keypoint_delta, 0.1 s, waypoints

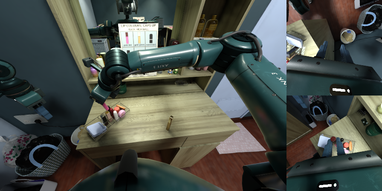R -180 272 292, -54 80 25, 26 -13 96, 15. L -424 331 255, 0 100 0, -91 0 42, 42. Base. Head -7 41. Camera 1212, 0 66 75, 100 0 0

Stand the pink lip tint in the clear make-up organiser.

R488513500473471524470479494 L501500499499500502499500502 B500500500 E503500
